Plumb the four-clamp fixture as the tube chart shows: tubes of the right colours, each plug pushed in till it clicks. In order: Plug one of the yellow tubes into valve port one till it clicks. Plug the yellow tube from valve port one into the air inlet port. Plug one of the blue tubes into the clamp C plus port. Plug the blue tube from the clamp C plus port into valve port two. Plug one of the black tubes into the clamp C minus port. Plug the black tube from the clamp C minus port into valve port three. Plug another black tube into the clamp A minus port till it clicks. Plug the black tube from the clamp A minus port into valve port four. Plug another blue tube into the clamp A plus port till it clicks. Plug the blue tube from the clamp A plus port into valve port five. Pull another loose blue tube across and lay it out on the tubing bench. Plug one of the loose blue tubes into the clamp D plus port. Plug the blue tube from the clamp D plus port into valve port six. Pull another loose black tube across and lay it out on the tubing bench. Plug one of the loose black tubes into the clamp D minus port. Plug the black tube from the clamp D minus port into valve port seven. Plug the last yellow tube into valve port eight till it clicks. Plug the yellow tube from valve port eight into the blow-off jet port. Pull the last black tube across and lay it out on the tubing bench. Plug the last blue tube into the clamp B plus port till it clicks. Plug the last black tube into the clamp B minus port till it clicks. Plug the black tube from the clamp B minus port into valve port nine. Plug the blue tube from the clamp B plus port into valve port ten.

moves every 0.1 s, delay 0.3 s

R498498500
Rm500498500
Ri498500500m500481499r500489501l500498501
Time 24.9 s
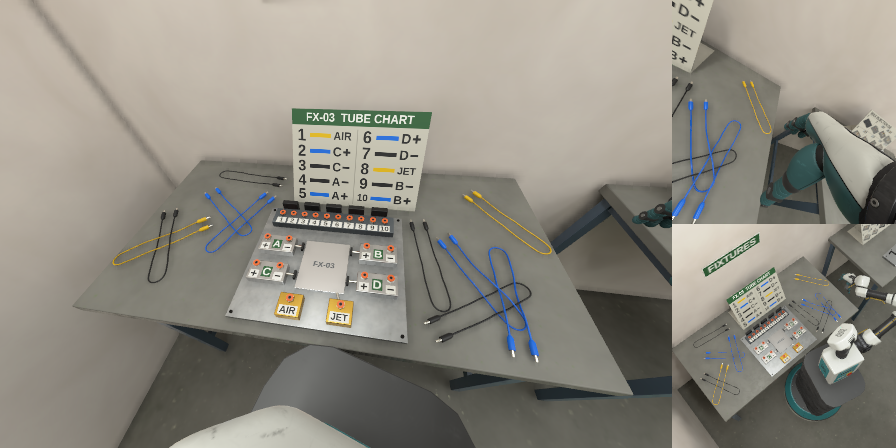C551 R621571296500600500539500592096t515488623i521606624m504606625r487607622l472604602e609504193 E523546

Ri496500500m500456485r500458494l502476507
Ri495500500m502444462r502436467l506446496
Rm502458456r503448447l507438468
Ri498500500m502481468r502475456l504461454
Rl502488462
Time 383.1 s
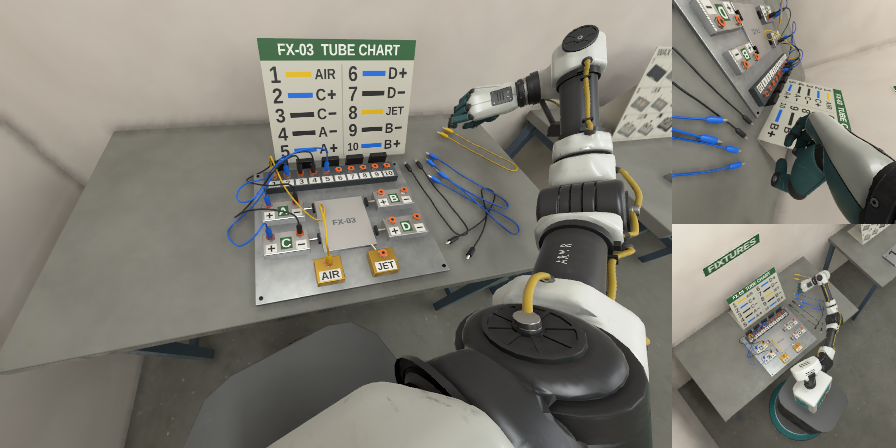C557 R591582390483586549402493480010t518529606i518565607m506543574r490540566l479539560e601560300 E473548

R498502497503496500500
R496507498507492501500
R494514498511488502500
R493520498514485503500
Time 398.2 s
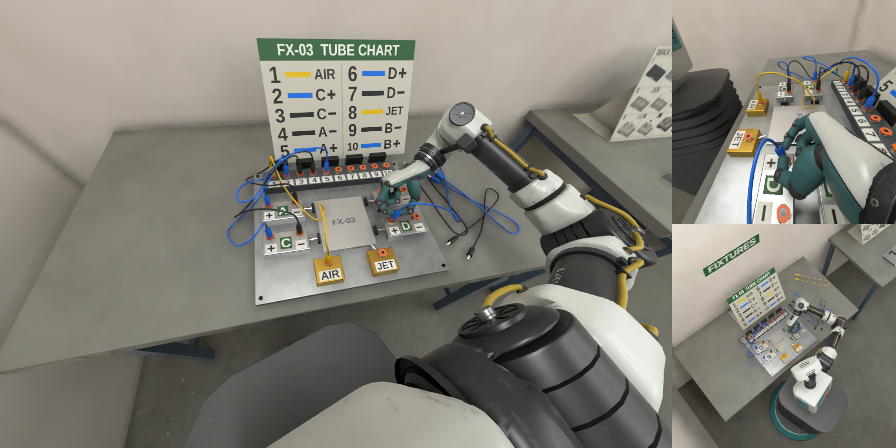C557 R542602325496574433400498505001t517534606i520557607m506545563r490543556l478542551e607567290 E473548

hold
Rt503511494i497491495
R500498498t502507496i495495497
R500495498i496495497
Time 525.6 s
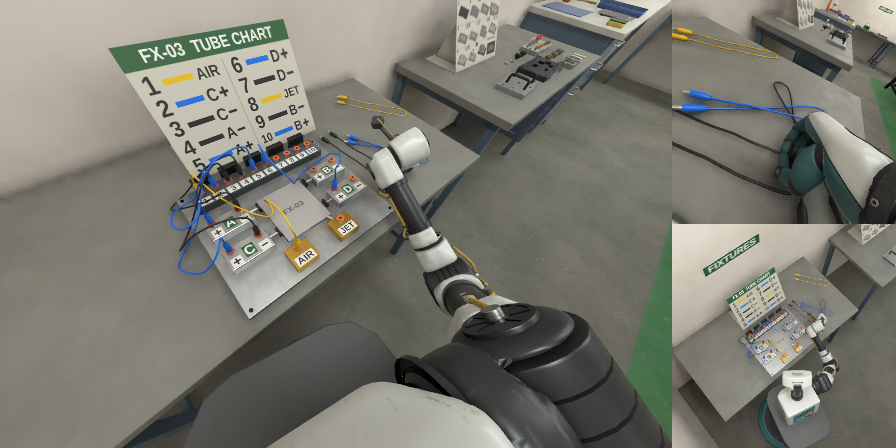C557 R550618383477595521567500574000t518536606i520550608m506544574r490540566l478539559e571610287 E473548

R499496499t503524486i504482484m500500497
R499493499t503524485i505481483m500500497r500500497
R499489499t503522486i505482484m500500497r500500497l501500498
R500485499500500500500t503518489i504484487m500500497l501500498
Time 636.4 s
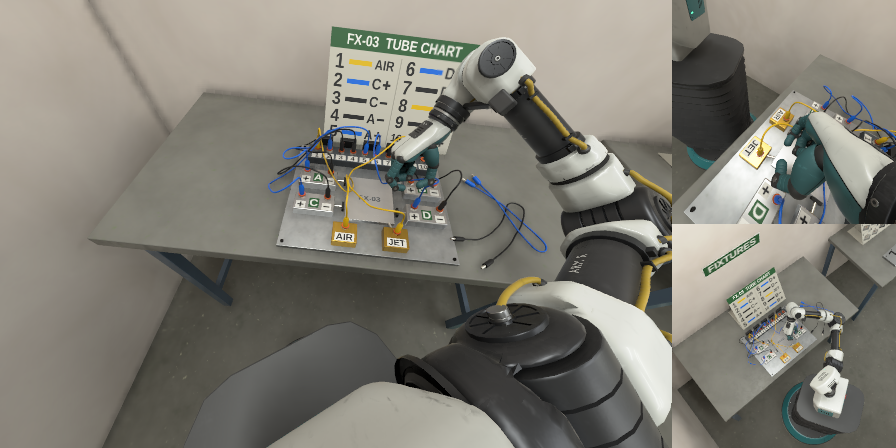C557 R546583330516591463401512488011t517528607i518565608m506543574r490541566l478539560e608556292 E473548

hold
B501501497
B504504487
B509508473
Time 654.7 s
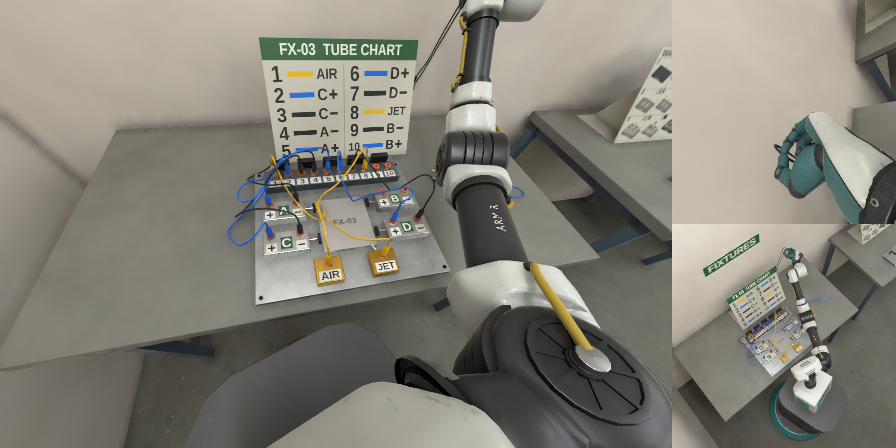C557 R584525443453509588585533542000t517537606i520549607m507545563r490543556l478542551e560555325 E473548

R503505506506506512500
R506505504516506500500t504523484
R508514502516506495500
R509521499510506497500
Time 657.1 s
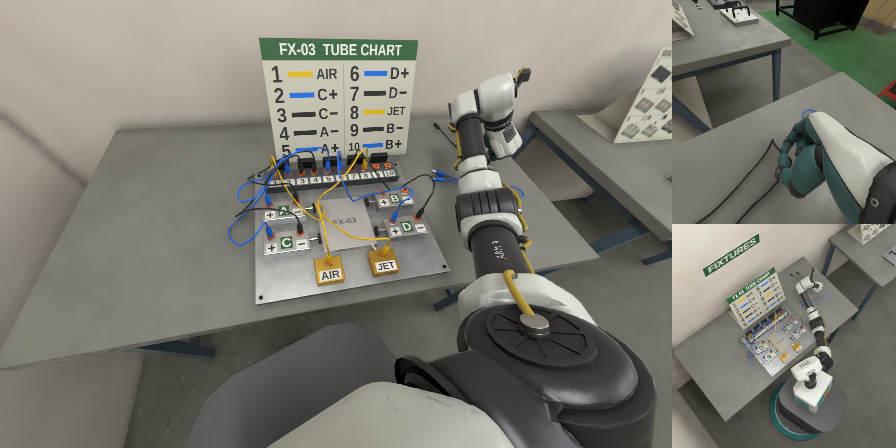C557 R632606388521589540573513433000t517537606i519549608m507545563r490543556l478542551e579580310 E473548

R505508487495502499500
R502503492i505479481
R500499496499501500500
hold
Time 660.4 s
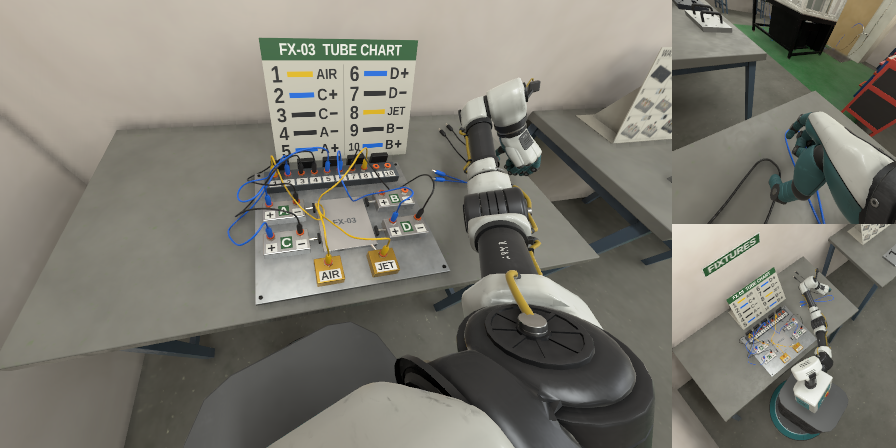C557 R638602377525594523568500426040t514509617i515585617m506544574r490540566l478539559e581577310 E473548

hold
hold
hold
R499489499500499496500t501503496i501495493
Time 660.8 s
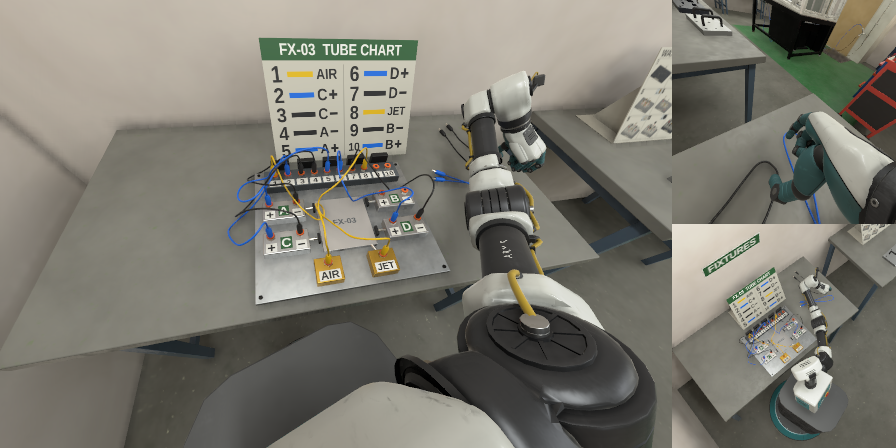C557 R638600377525594523568500426040t514509617i515585617m506544574r490540566l478539559e581576311 E473548

R499480500499497492500t502511490i502488491
R498476501496493486500t502511490i502489492
R497478501493488482500t501509493i501490496
R496481500489481485500t501506498
R496483500485477492500t501508500i500495500
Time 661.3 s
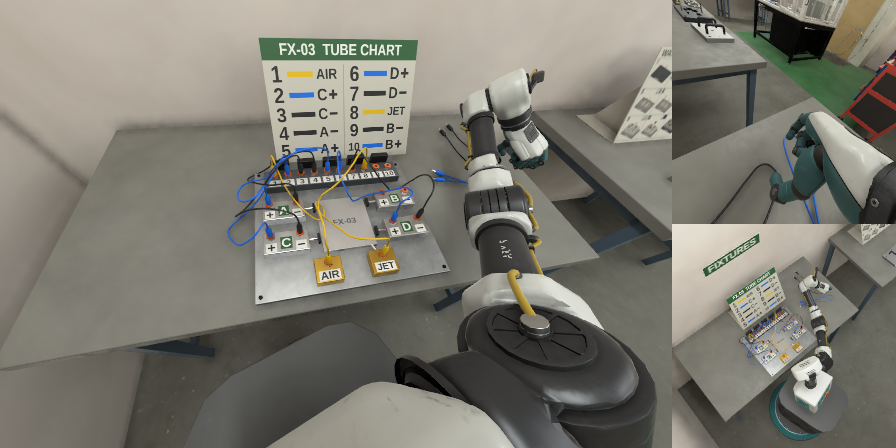C557 R638596377530593523569496428033t515513613i516579611m506544574r490540566l478539559e580576311 E473548

R496483499483475497500t501507500i501495500
R494485499482475501500t500500499i501495498m500500499r500500499l501500499
R493486499482475504500t500499500i500498500m499500500r500499500l501500500
R493487500483475507500t500501500r500499500
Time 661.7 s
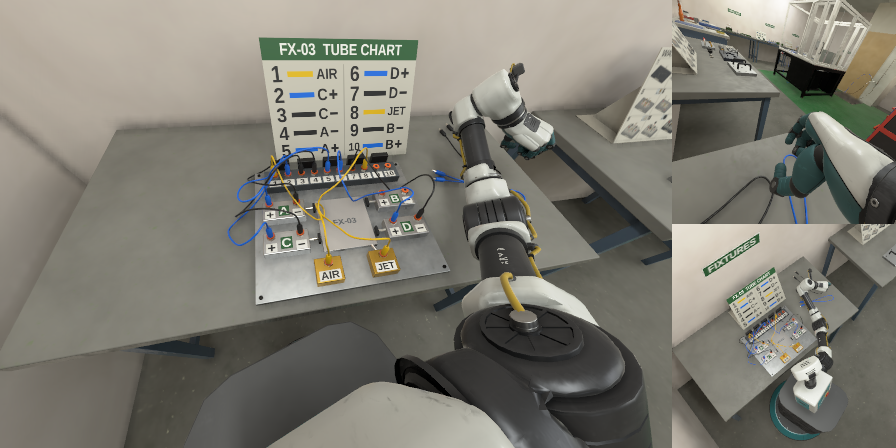C557 R637588378541589517583471453015t517525607i517568608m506544574r490540566l478539559e585581306 E473548

R494488500485475511500m500500501r500500501l500500501
R494490499486477514500t500506497i501493497m500500499r500501499l500500499
R493491498487478517500t500501500i500499500m501500500r500501500l500500501
R491492498489478520500l500499500
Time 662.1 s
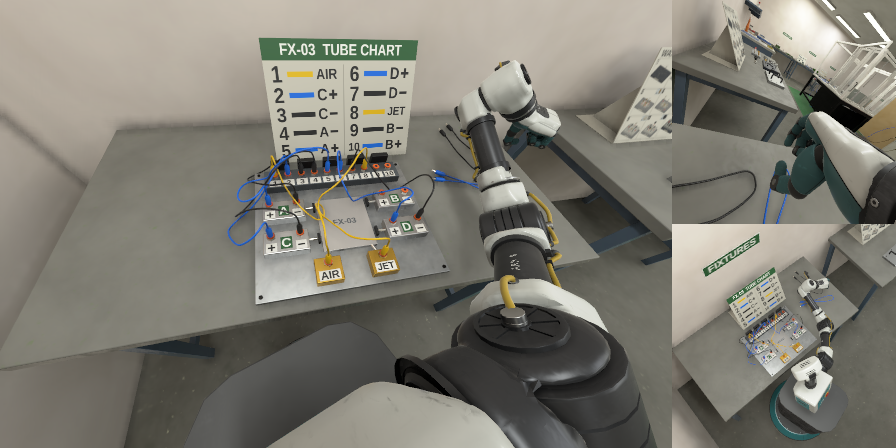C557 R634583378530595507595470493012t517527606i517566608m506543574r490540566l479539559e593577301 E473548

R490492498490478521500m500500501l500500501
R488492497491478520500
R485493497492476518500i500501500
R484494497493474515500
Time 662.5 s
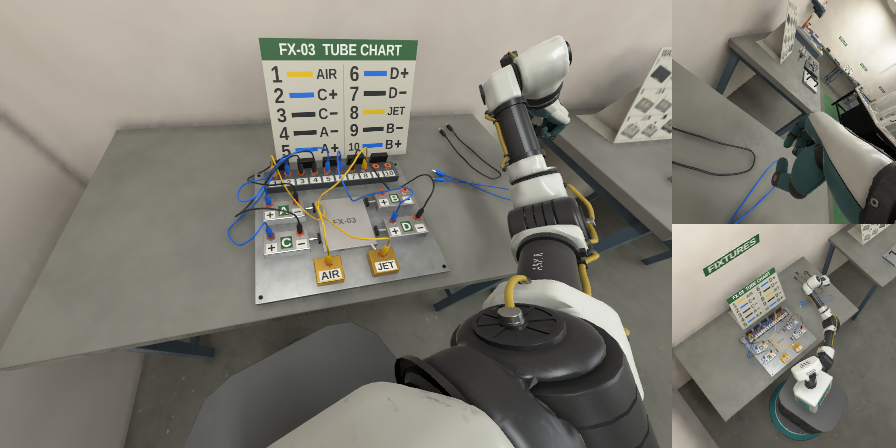C557 R630581378505600496596496527009t517529606i518564608m507543574r490540566l479539560e600567299 E473548

R482495497493472512500
R481496497494471510500
R481497497496471509500
R481498497497470508500
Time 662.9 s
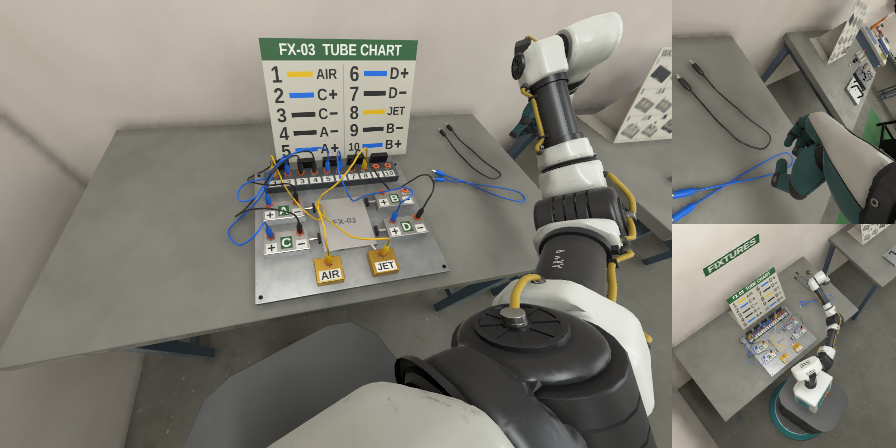C557 R624579377486597482579522557010t517529606i518565608m506543574r490541566l479539560e602561298 E473548

R481498496497469507500
R481498497498470506500
R481498497500470505500
R481498497501469505500
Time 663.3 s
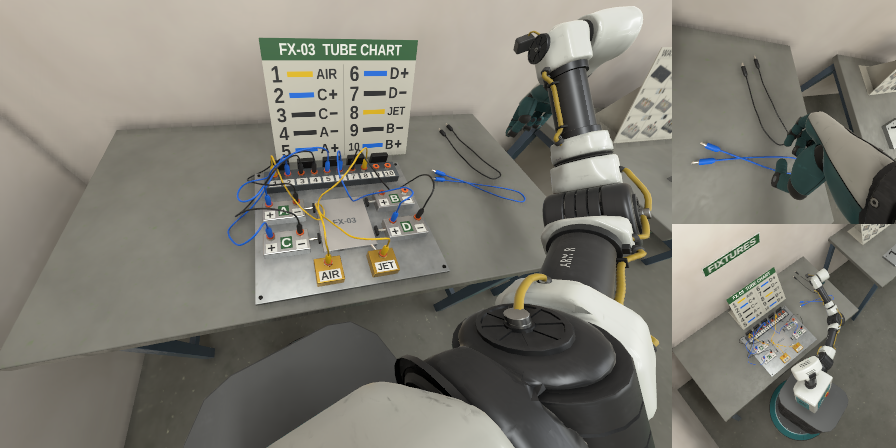C557 R617579376484594470550533580010t517529606i518565608m506543574r490541566l479539560e603559298 E473548

R482498496502469504500
R482498497502469504500
R483498497503470504500
R482498498505469504500
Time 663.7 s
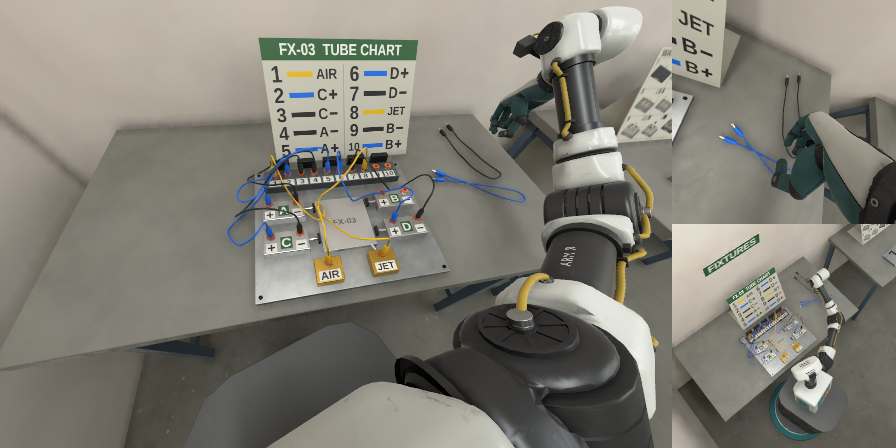C557 R610579375492593464509537592010t517529606i518565608m506543574r490541566l479539560e603559298 E473548

R484498497506470503500
R484498497507470503500
R483498497508470504500
R483498497509470504500
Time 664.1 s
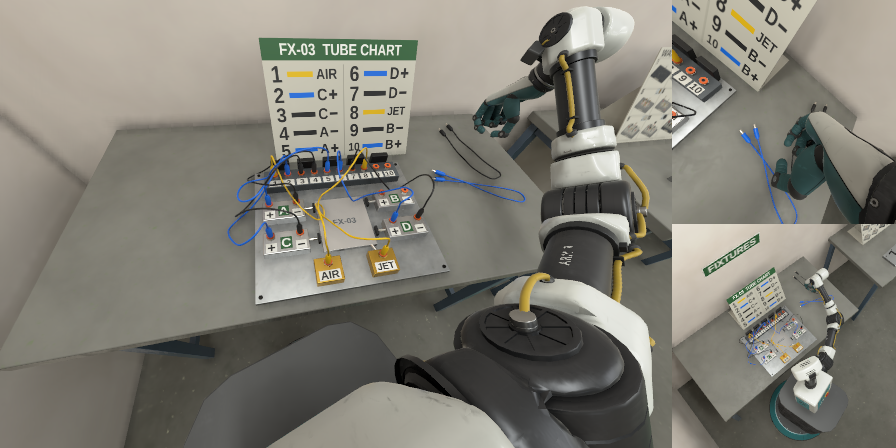C557 R603579375503594467466532588010t517529606i518565608m506543574r490541566l479539560e602559299 E473548

R484498496509471504500
R484498496510470504500
R483498497511470504500
R484498497511471504500
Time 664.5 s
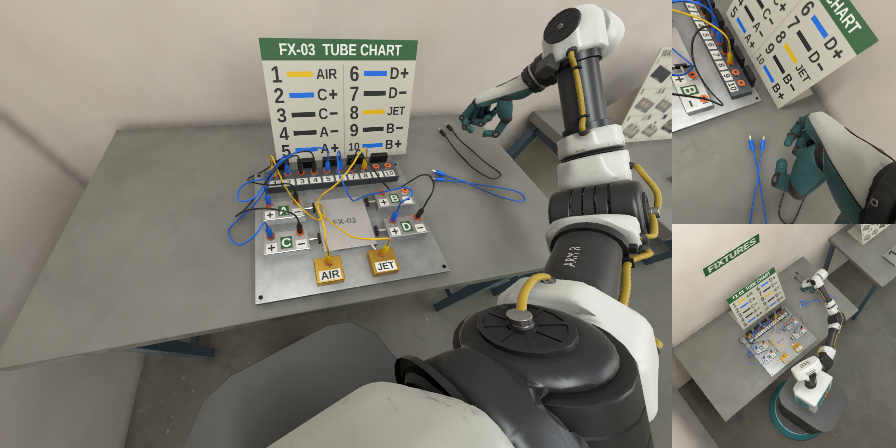C557 R596579375511598482427520565010t517529606i518565608m506543574r490541566l479539560e605557297 E473548

R484499496512472504500
R484500496513472505500
R484502496513472505500
R484503496513473506500
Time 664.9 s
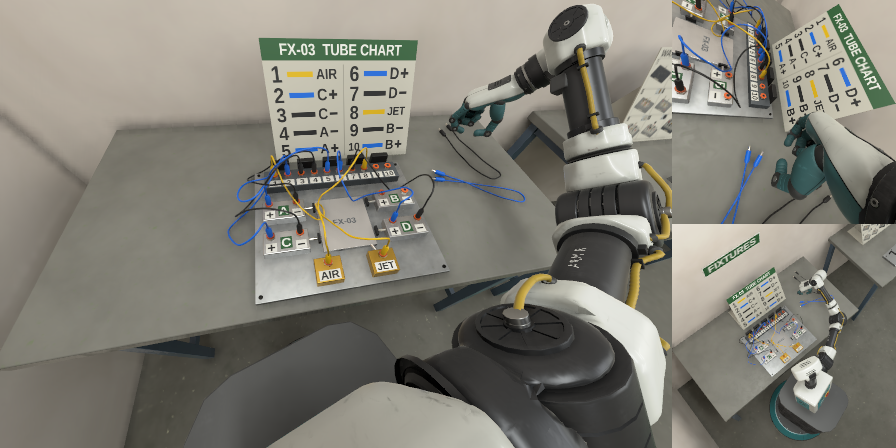C557 R590579376510600499407509536010t517529606i518565608m506543574r490541566l479539560e605556296 E473548

R486505497513475506500
R488505497512478506500
R490505497510482505500
R492505497507486504500
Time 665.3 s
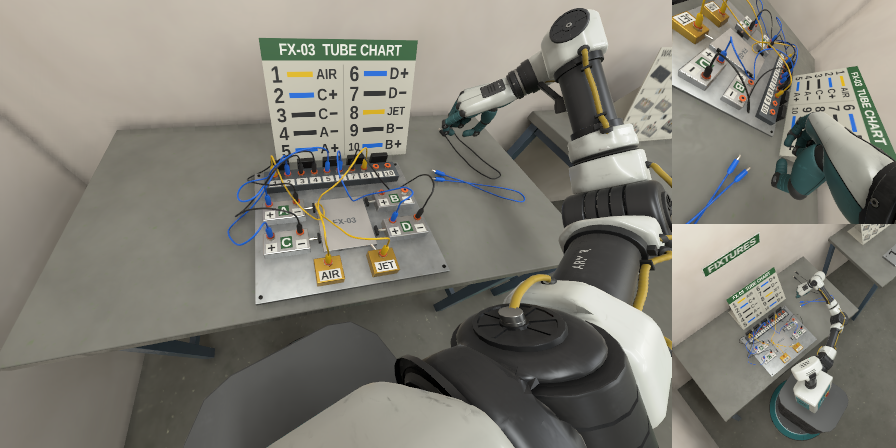C557 R582580376497598522400499494010t517529606i518565608m506543574r490541566l479539560e607555294 E473548

R495502497504492502500
hold
hold
hold
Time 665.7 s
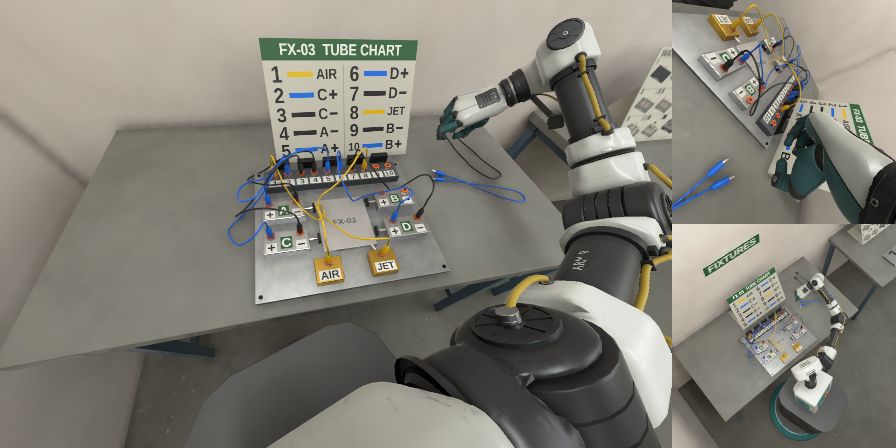C557 R579583376486594531404495471010t517529606i518565608m506543574r490541566l479539560e607556294 E473548

hold
B498498502
B495495505
B492493507
B490490509
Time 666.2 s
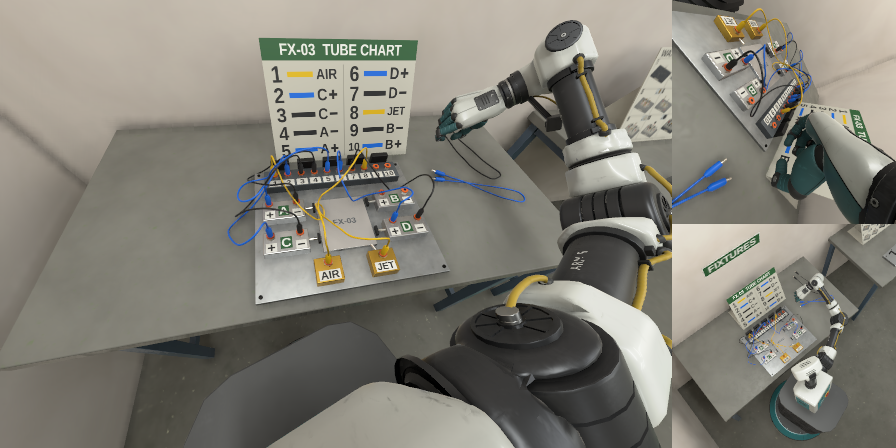C557 R578583376484593532405495469010t517529606i518565608m506543574r490541566l479539560e607556294 E473548

B488488512
B486486515
B483483517
B481481519
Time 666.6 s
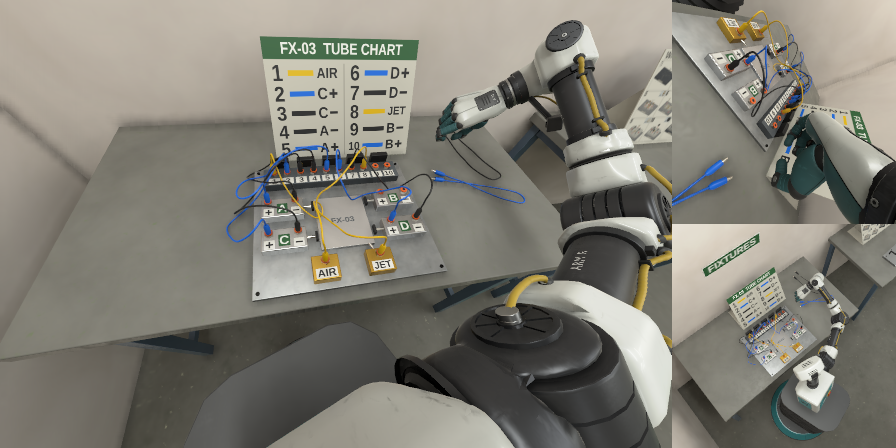C557 R578583376484593532405495469010t517529606i518565608m506543574r490541566l479539560e607556294 E473548

B479479520
B478477522
B476475524
B474474526
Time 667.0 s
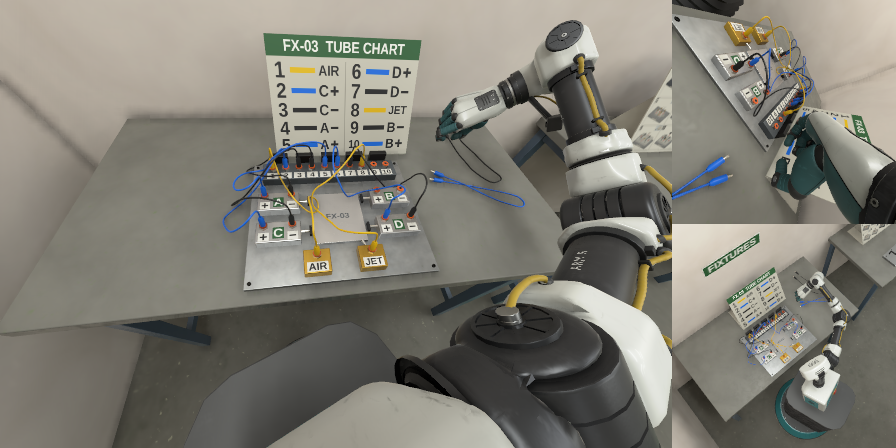C557 R578583376484593532405495469010t517529606i518565608m506543574r490541566l479539560e608556294 E473548

B472472528
B471470530
B469469531
B468468531
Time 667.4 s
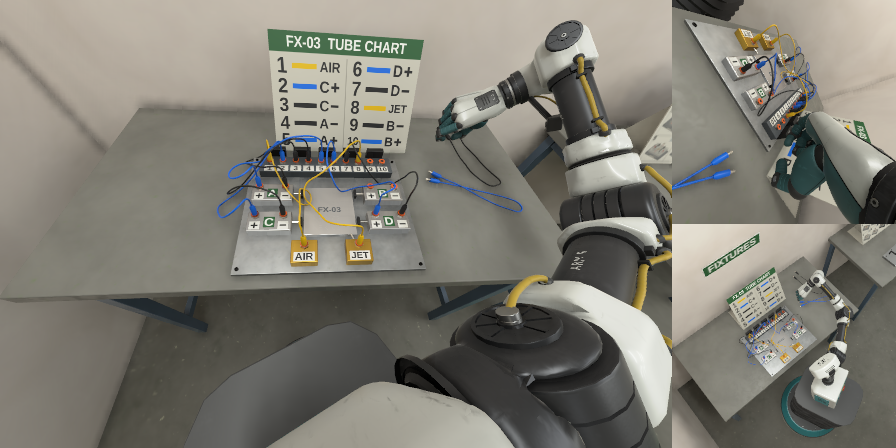C557 R578583376484593532405495469010t517529606i518565608m506543574r490541566l479539560e608556294 E473548

B468467532
B467465534
B466465534
B466465535
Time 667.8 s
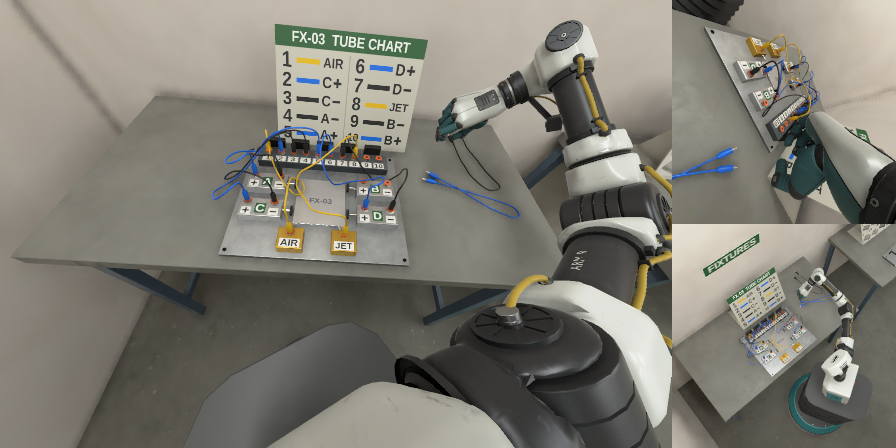C557 R578583376484593532405495469010t517529606i518565608m506543574r490541566l479539560e608556295 E473548

B465464535
B465464534
B465464535
B466464536
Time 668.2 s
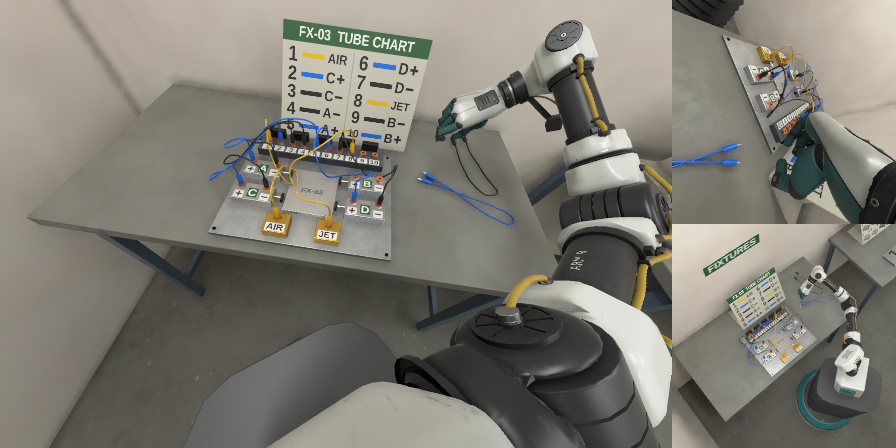C557 R578583376484593532405495469010t517529606i518565608m506543574r490541566l479539560e608556295 E473548

B466464535
B466465533
B467466533
B468468532
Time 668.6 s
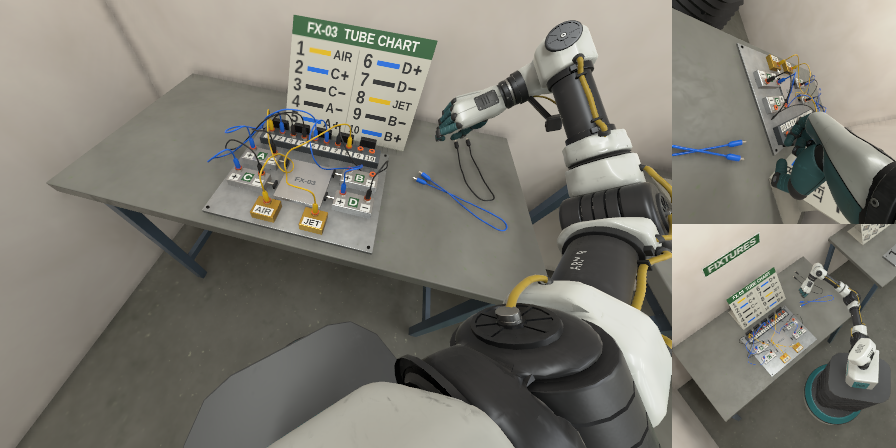C557 R578583376484593532405495469010t517529606i518565608m506543574r490541566l479539560e606556295 E473548

B469469531
B471470530
B472471529
B473472527
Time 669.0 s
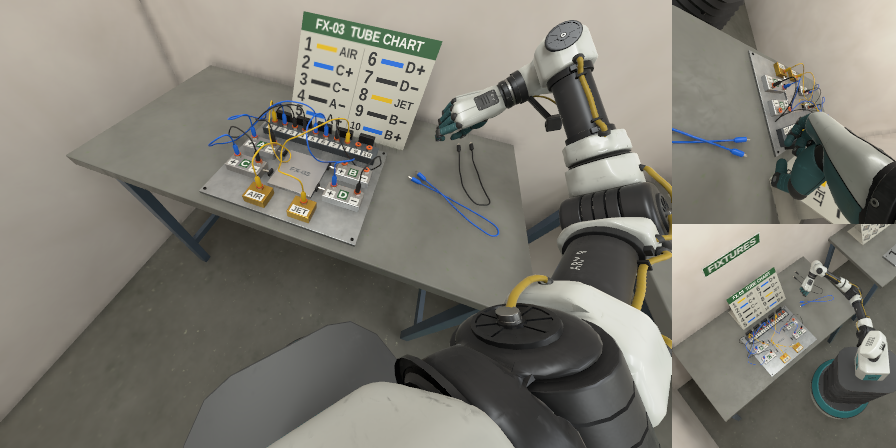C557 R578583376484593532405495469010t517529606i518565608m506543574r490541566l479539560e606556294 E473548

B474474525
B476476524
R499498498 B478478522
B480480520
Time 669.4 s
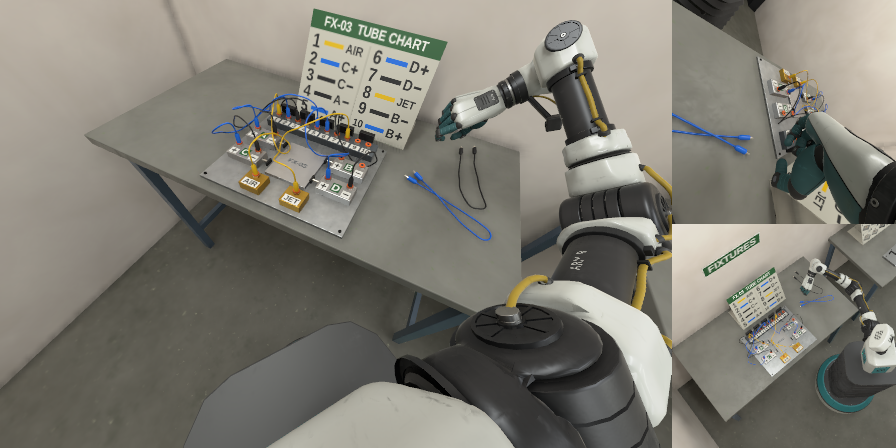C557 R578583376484593532405495469010t517529606i518565608m506543574r490541566l479539560e606556294 E473548

B482482518
B485484516
B487486513
B489489511
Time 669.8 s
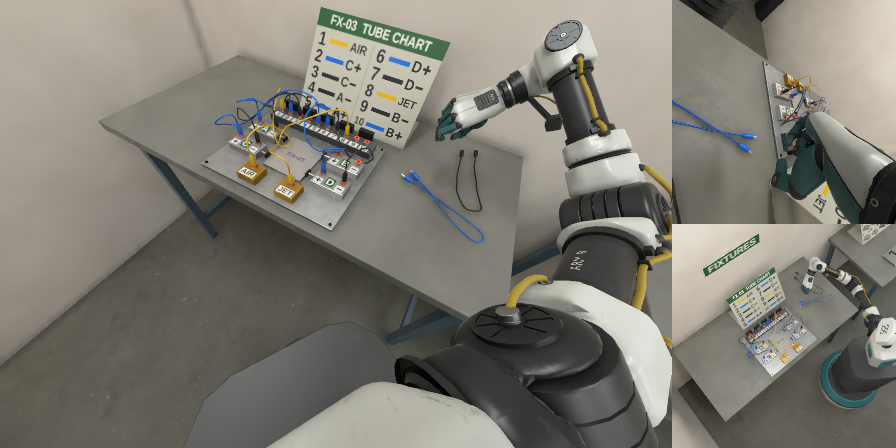C557 R578583376484593532405495469010t517529606i518565608m506543574r490541566l479539560e607556295 E473548

B491492509
B493494506
B496496503
hold
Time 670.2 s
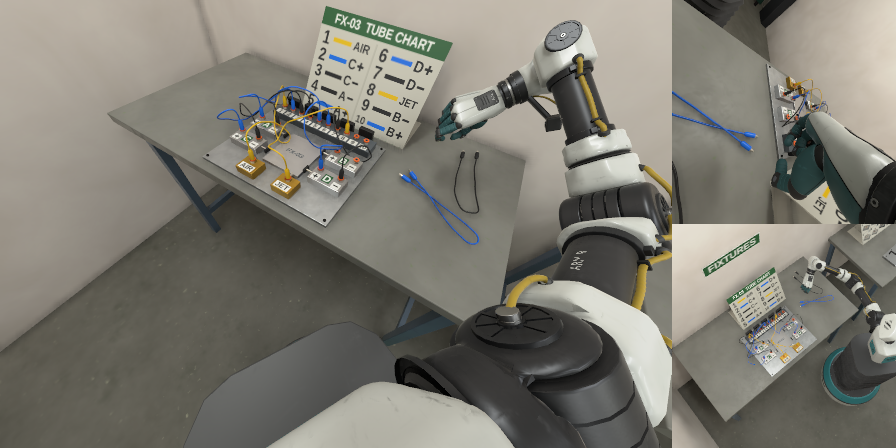C557 R578583376484593532405495469010t517529606i518565608m506543574r490541566l479539560e606556294 E473548

hold
hold
hold
hold
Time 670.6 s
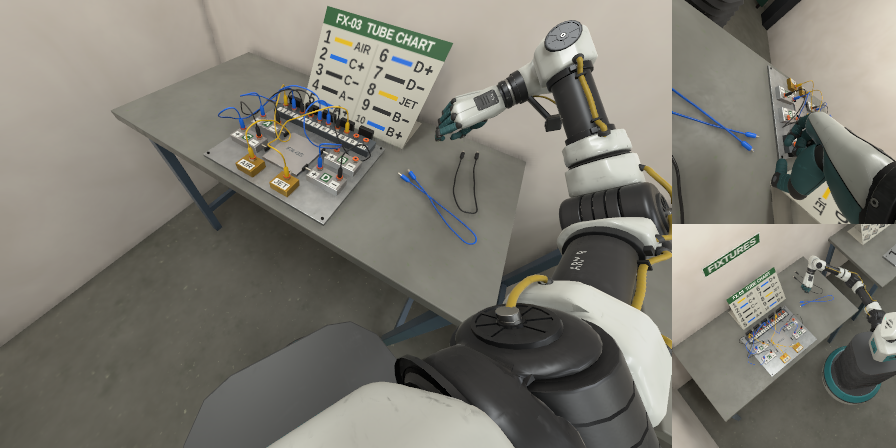C557 R578583376484593532405495469010t517529606i518565608m506543574r490541566l479539560e606556294 E473548

R497502497503495502500
R493506497507490504500
R490513497511485506500
R489519497514481507500
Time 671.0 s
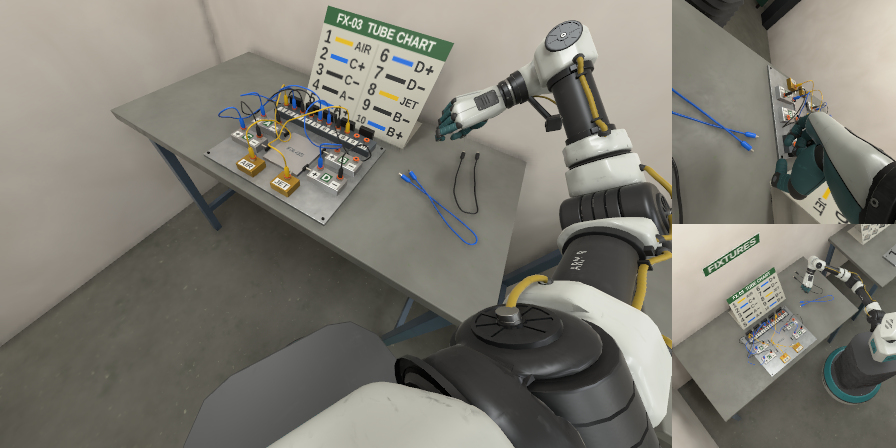C557 R578583376484593532405495468010t517529606i518565608m506543574r490541566l479539560e607556294 E473548

R488525497517480509500
R487528496519480510500
R489527496519483510500
R492524497516488508500
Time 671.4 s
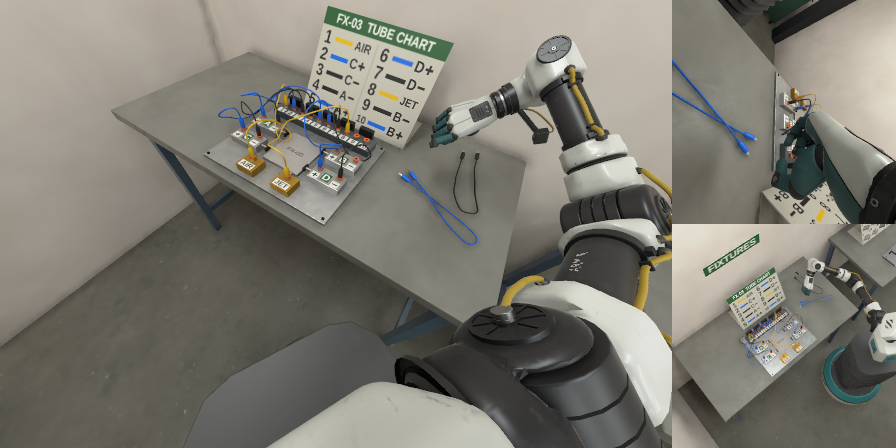C557 R574588376470587540414493450010t517529606i518565608m506543574r490541566l479539560e607557293 E473548

R493522498510494504500
R494521498504499501500
R496513498500501499500
R499506498
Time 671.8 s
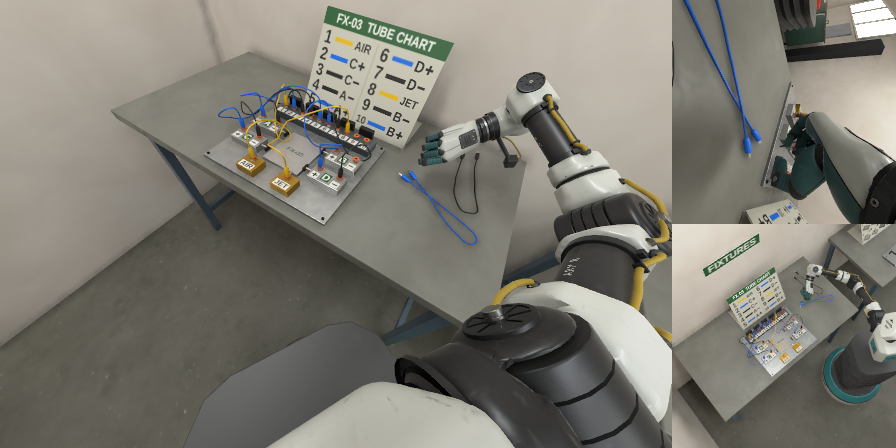C557 R569599376449570551428498430010t517529606i518565608m506543574r490541566l479539560e608560292 E473548

hold
hold
R499498498
hold
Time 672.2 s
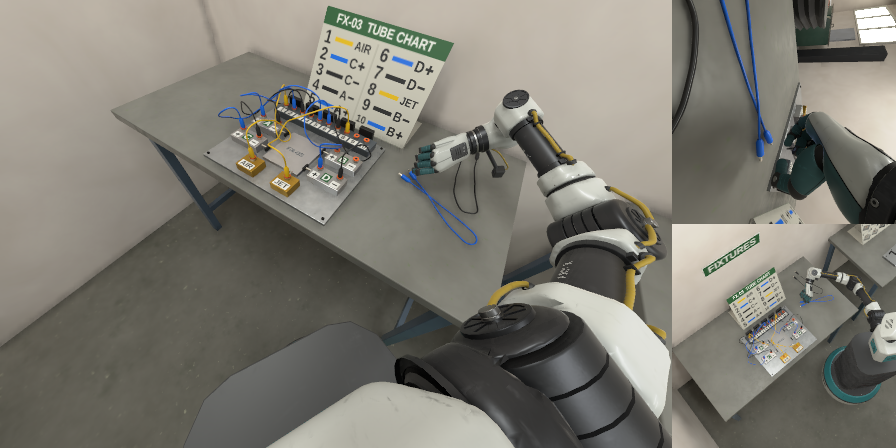C557 R568606376449568552429500430010t517529606i518565608m506543574r490541566l479539560e607563291 E473548

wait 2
R500505498
R500512498500501500500
R500516498
R500514499500501500500
R499512499500501500500
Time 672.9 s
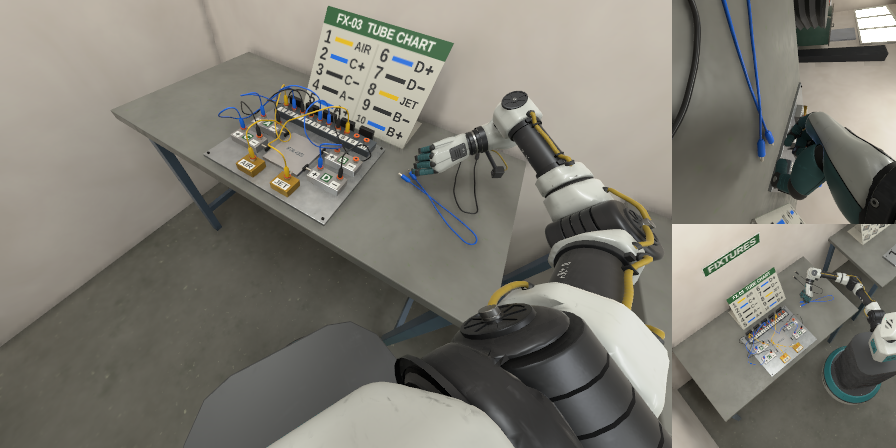C557 R568607376449568552429500430010t517529606i518565608m506543574r490541566l479539560e607564291 E473548

R499510498
R499508498
R500506498t500505500i500496501
R499506499
